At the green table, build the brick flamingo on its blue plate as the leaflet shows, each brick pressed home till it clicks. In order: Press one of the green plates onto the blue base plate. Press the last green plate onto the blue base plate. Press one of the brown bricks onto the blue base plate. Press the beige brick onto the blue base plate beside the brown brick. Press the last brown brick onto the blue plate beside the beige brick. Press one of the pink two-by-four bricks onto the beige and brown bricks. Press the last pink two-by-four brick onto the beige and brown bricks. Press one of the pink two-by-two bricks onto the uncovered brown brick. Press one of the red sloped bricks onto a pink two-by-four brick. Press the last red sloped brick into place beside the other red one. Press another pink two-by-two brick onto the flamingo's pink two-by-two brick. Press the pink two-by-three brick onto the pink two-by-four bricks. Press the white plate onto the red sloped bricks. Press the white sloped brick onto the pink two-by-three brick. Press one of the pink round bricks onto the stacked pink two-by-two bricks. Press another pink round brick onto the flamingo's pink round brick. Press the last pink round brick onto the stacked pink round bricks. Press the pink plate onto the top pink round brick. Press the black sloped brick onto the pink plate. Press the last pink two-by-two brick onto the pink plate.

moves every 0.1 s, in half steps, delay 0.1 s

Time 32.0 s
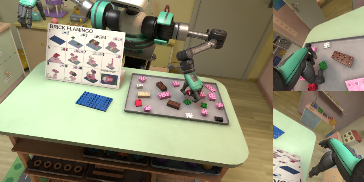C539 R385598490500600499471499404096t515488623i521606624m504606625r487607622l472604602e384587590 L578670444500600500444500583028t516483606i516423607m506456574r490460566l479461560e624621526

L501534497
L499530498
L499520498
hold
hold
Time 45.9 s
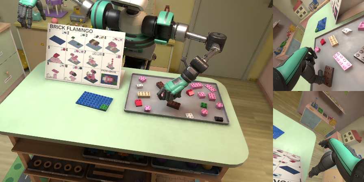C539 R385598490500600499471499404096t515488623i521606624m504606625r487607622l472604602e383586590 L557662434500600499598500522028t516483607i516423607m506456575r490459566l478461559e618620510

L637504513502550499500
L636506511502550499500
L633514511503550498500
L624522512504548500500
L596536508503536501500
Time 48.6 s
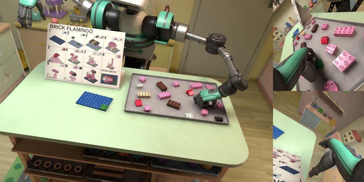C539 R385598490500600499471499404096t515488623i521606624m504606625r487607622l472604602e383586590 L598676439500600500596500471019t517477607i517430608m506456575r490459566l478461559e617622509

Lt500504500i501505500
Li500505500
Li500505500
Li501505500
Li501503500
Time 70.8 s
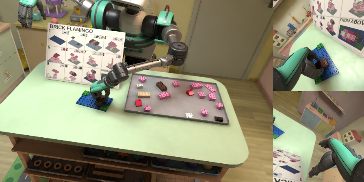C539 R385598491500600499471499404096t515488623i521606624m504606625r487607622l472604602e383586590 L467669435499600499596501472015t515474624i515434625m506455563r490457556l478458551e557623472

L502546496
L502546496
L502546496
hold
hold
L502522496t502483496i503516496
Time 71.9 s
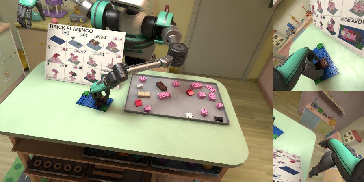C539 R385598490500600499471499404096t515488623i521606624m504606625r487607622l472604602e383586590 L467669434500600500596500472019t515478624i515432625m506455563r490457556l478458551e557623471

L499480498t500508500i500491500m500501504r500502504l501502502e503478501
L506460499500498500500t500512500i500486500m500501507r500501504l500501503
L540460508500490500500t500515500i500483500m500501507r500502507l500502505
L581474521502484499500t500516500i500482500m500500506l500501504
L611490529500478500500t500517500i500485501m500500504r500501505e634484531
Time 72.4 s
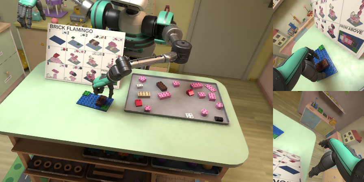C539 R385598491500600499471499404096t515488623i521606624m504606625r487607622l472604602e383586590 L475661437500600500597500478046t515495625i515412625m506457571r490460563l478460556e567618473

L620500532500476500500i500489500m500500503r500500502l501500502e637488545
L624508535502476499500r500500502e631494558
L621508534502476499500l500500502e621500569
L621508534502476499500e610500578
L614510534502478499500l500500501
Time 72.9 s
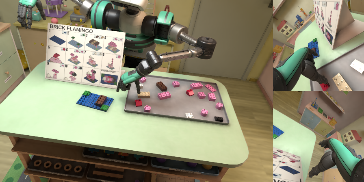C539 R385598491500600499471499404096t515488623i521606624m504606625r487607622l472604602e383586590 L506661446500600499600500499063t515506624i515401625m506457574r490460566l478461559e600617488

L593516526502482499500
L564526517502488499500
L532522506502494499500
hold
L501504497
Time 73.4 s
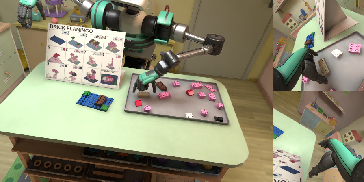C539 R385598491500600499471499404096t515488623i521606624m504606625r487607622l472604602e384586590 L521664451499600499600501509063t515506624i515401625m506457574r490460566l478461559e611619500

hold
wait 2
L499506498t500495500i500505500
L497510499502498499500
L497520499t500496500i500504500
L499526498t500496500i500504500
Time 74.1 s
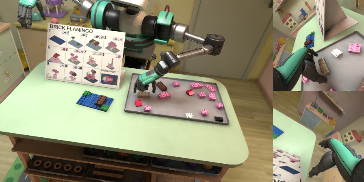C539 R385598490500600499471499404096t515488623i521606624m504606625r487607622l472604602e384586590 L521665451500600500600500509056t515502625i515406625m506457574r490460566l478461559e611619500

L501526497t500496500i500504500
L501520497t500496500i500504500
L499512498t500496500i500504500
Lt500496500i500504500
Lt500496500i500504500
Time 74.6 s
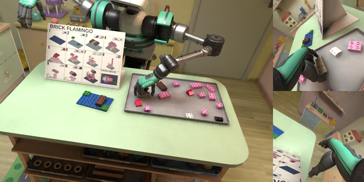C539 R385598490500600499471499404096t515488623i521606624m504606625r487607622l472604602e383586590 L521669451500600500600500510047t515496625i515412625m506457574r490460566l478461559e611620500

Lt500496500i500504500
Lt500496500i500504500
Lt500496500i500505500
Lt500496500i500505500
Lt501483499i502517499m500500498r500500498l501500498
Lt502470496i503529495m500500497r500500497
Lt502467494i503532493m500500497r500500497l501500497
L501500497t502465493i503533492m500500497r500500497
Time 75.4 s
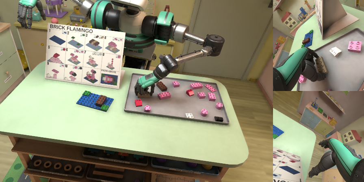C539 R385598490500600499471499404096t515488623i521606624m504606625r487607622l472604602e383586590 L521669451500600500600500510038t515490625i515418626m506457571r490460563l479461557e611620500

L501482497m500500497r500500497l501500498
L493464497500496500500t503466493i504534492m500500497r500500497l500500498
L464456491500480500500m500500497r500500497l500500498
L431462483500462500500
L401476476500446500500m500500497r500499497l500499498e449476447
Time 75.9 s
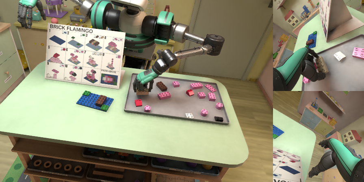C539 R385598491500600499471499404096t515488623i521606624m504606625r487607622l472604602e383586590 L516662450500600500598500519038t515490625i516418626m506457567r490460559l479460554e610619498

L387492472498438501500e435472439
L382502471498434501500e415470432
L382504471498434501500m500499498r499499499l500499499e399470433
L382502471498434501500
L382502471498434501500
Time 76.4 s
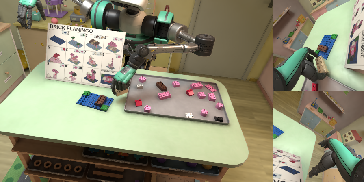C539 R385598490500600499471499404096t515488623i521606624m504606625r487607622l472604602e384586590 L485659442500600501570499571038t515490625i516418626m506456563r490459557l478459552e585611479

L384504470497434499500m500499499r500498499l500499499
L390506473497438499500e356480470
L410512479498450501500e377486486
L437518484498464501500
L468516489500480500500
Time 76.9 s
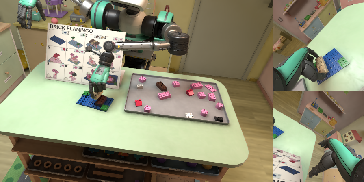C539 R385598490500600499471499404096t515488623i521606624m504606625r487607622l472604602e384586590 L460660437500600500530500595039t515490625i516418626m506455562r490457556l478458551e553609472

L490510495
hold
hold
hold
L503506501500498500500
L505510501
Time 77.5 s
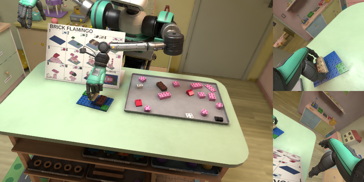C539 R385598490500600499471499404096t515488623i521606624m504606625r487607622l472604602e383586590 L459661436500600500527500596039t515490625i516418626m506455562r490457556l478458551e550609472

L504520500t504466493
L502528499
L502528499
L503520498
L502514496
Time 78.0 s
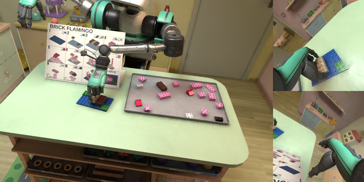C539 R385598490500600499471499404096t515488623i521606624m504606625r487607622l472604602e383586590 L460666437500600500526500597039t516490625i516418626m506455562r490457556l478458551e551611472

L501512497
L501512497
L499510498
hold
hold
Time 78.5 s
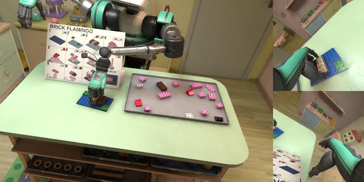C539 R385598491500600499471499404096t515488623i521606624m504606625r487607622l472604602e383586590 L460668436500600500526500597039t517490625i516418626m506455562r490457556l478458551e551612472

hold
L501514497
L501520497
L501526497
L501532497
L501538497
L501542497t501466493
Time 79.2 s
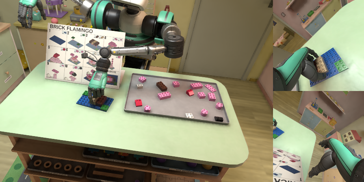C539 R385598491500600499471499404096t515488623i521606624m504606625r487607622l472604602e383586590 L460668436499600500526501597039t517490624i516418626m506455562r490457556l478458551e551613472

L502548496
L502552496e499508498
L503552498
hold
hold
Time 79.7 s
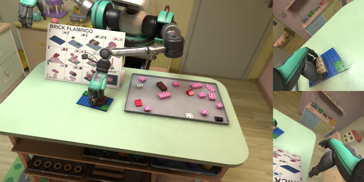C539 R385598491500600499471499404096t515488623i521606624m504606625r487607622l472604602e383586590 L460669436498600499526501597039t516491624i515419625m506455562r490457556l478458551e551613472

hold
L502522499
L500504500
L499498498
L500494500
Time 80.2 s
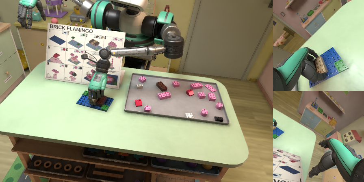C539 R385599490500600499471499404096t515488623i521606624m504606625r487607622l472604602e383587590 L460669436500600500526500597040t515491624i516419625m506455562r490457556l478458551e551613472

L502494499500502500500
L502498499500504500500
L501508497500504500500
L499514498
L501514497
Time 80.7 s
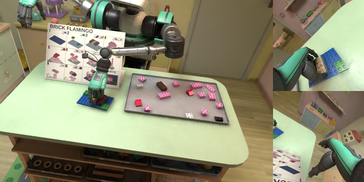C539 R385598491500600499471499404096t515488623i521606624m504606625r487607622l472604602e384586590 L461669436500600500528500596039t515491624i516419625m506455562r490457556l478458551e552612472

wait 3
L499506498
hold
hold
Lt502482499i501517498
L499504498t501500500i500501500
Lt500501500i500499500
Lt500501500i500498500
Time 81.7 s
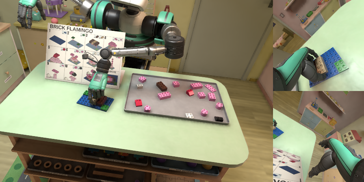C539 R385598490500600499471499404096t515488623i521606624m504606625r487607622l472604602e384586590 L461669436500600500528500596043t515494624i516417625m506455562r490457556l478458551e552613472

L499502498t500501500i500498500
L499498498t500502500i500498500
L501476497t500505500i500493500m500501504r500502503l501502503
L501456497t500503500m500502507r500503504l500501503e505470504
L499464498i499496500m500501508r500502506l500501503
Lm500500506l501503504
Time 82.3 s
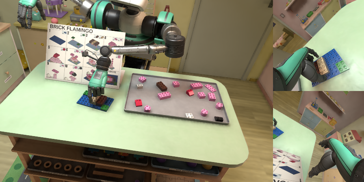C539 R385598490500600499471499404096t515488623i521606624m504606625r487607622l472604602e384586590 L461663436500600500528500596050t515498624i516410625m506457568r490459559l478459553e552609472

L499504498m500500505l501502504
Lt500499500r500500502l501501503
Lr500500502
Lr500500502l500500502
Lt500497500i500503500r500500502
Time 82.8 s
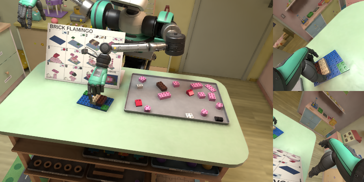C539 R385598490500600499471499404096t515488623i521606624m504606625r487607622l472604602e383586590 L461662436500600500528500596049t515497624i515410625m506457574r490460565l479461559e552609472

Lt500491500i500508500
L497504499t500488500i500512500
Lt500488500i500512500
Lt500490500i500512500
Lt500491500i500505500
Li500505500
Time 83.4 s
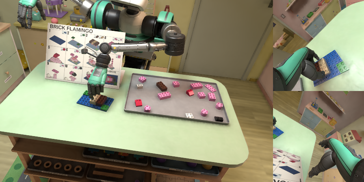C539 R385598490500600499471499404096t515488623i521606624m504606625r487607622l472604602e383586590 L460662437500600500528500596024t515481624i515427626m506457574r490460566l478461559e552609472

Lt500499499i500505499
L499504498t500501500i500502500
Lt500499500i500502500
Lt500494499i500505499m500500499r500500499l501499499
L499506498t500501500i499500500m500500501r500500501l501500500
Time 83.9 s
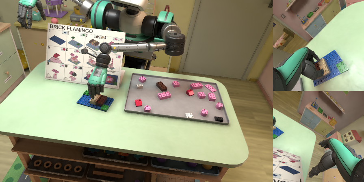C539 R385598490500600499471499404096t515488623i521606624m504606625r487607622l472604602e383586590 L460662437500600500528500596019t515477624i515431625m506457574r490460566l478461559e552609472

Lt500497500i500503500m500499500r500500499
Lt500501501i500498501m500500501r500500501l500500501
Li500499500
hold
hold
hold
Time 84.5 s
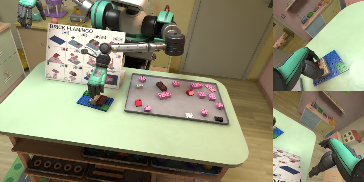C539 R385598490500600499471499404096t515488623i521606624m504606625r487607622l472604602e383586590 L460663437500600500528500596017t515476625i515431625m506457574r490460566l479461560e552609472

L501510497
L501518497
L501524497
L498524497
L500530496
L501536497t501499500
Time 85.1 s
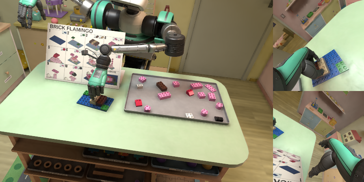C539 R385598491500600499471499404096t515488623i521606624m504606625r487607622l472604602e384586590 L460664436499600500528501596018t514477624i515432625m506457574r490460566l479461560e552611472

L501544497
L502546496i500499501
L502548496t502498500i500499501
Lt502497500i501502500m500500499r500500499
Lt502492499i501507498m500500497r500500497l500500498
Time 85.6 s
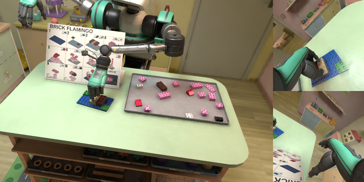C539 R385598492500600499471499404096t515488623i521606624m504606625r487607622l472604602e383586590 L460665437499600499528501596018t513476624i515431625m506457574r490460566l479461560e552611472

Li501508498l501500497
L504540495i501507499m500500498r500500498l501500498
L512506493499506498500t503502502i500494502
L523472495499514498500t502520503i499478503m500500502r500500501l500500501e540474504
L545464508498534501500t500530502i499470502r500500502l500500502e575472508
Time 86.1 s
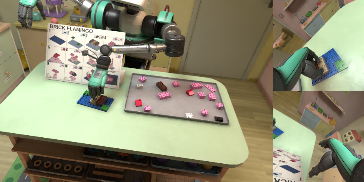C539 R385599490500600499471499404096t515488623i521606624m504606625r487607622l472604602e383587590 L462664437501600501532499595022t515479625i515428626m506457572r490460564l479461558e554610472

L568474527498552501500t500527499i500473499m500500502r500500502
L583494536498564501500
L587502536500568500500t500506499r500500501
L588506533503570501500
L587508532503570501500
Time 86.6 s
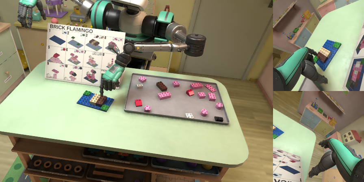C539 R385598491500600499471499404096t515488623i521606624m504606625r487607622l472604602e384586590 L482660445500600499576500565063t515506624i515401625m506457574r490460566l479461559e583612479

L585508533502570499500
L585508533502570499500
L586506534502570499500
L588506533503570501500e557510547
L588506533503570501500
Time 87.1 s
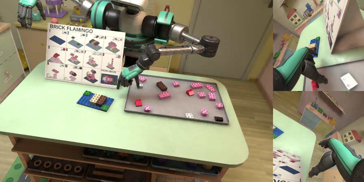C539 R385598490500600499471499404096t515488623i521606624m504606625r487607622l472604602e383586590 L504660455500600499600500510063t515506625i515401625m506457574r490460566l479461559e603617491

L587506532503570498500
L585506533503572498500
L585506533503572498500
L588506533503570498500
L588504533503570498500
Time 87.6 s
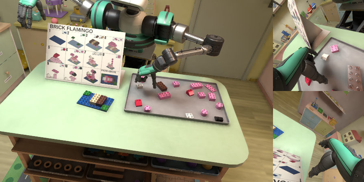C539 R385598490500600499471499404096t515488623i521606624m504606625r487607622l472604602e383586590 L524661463500600499590500456063t515506625i515401625m506457574r490460566l479461559e609619498

L585504533502570499500
L581506530503566498500
L567516525503554498500
L550522517503540498500
L526518508503522498500
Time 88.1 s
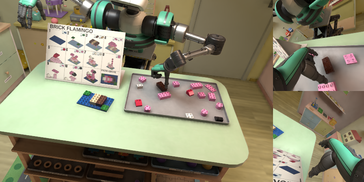C539 R385598491500600499471499404096t515488623i521606624m504606625r487607622l472604602e383586590 L545663471499600499551500414063t515506625i515401625m506457574r490460566l479461559e614620503

L510508501502508499500
L501504497
hold
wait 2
L500506500t500496500i500505500
L501510502
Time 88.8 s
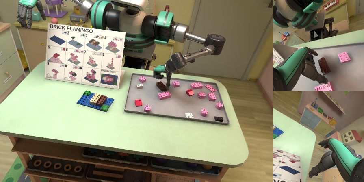C539 R385598490500600499471499404096t515488623i521606624m504606625r487607622l472604602e383586590 L546664472500600500548500412061t515505625i515403625m506457574r490460566l479461559e614621504

L501520502t500496500i500505500
L500528500t500497500i500505500
L499528498t500496500i500505500
L499520498i500505500
L499512498t500497500i500505500
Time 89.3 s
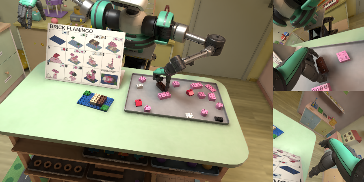C539 R385598490500600499471499404096t515488623i521606624m504606625r487607622l472604602e383586590 L546669472500600500548500413050t515498625i515411625m506457574r490460566l479461559e614621504

Lt500497500i500505500
Lt500497500i500505500
Lt500497500i500505500
Lt500497500i500505500
Lt500497500i500505500
Lt500495500i500506500
